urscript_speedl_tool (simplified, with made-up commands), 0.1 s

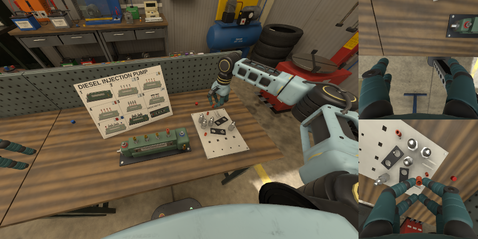R 200 453 472, 0 100 1, -67 0 74, 8, tips 18 -11 131, 19 14 131, -19 6 129, -19 -8 129. L -445 289 93, 0 100 0, 98 0 22, 112, tips 19 66 131, 19 -66 131, -19 -66 131, -19 66 131. Base. Head -13 52. Camera 595, 0 78 62, 100 0 0

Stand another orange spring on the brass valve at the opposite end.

right: speedl(in_tool([0.240, 0.057, -0.035, 0.00, 0.00, 0.00]), a=5)
right: rq_move(255)
right: set_thumb([0.000, 0.000, 0.000])
right: set_index([0.000, 0.000, 0.000])
right: set_middle([0.000, 0.000, 0.000])
right: set_ring([0.000, 0.000, 0.000])
left: speedl(in_tool([0.000, 0.000, 0.000, 0.00, 0.00, 0.00]), a=5)
left: rq_move(0)
left: set_thumb([0.000, 0.000, 0.000])
left: set_index([0.000, 0.000, 0.000])
left: set_middle([0.000, 0.000, 0.000])
left: set_ring([0.000, 0.000, 0.000])
set_base([0.000, 0.000, 0.00])
set_head([0.00, 0.00])
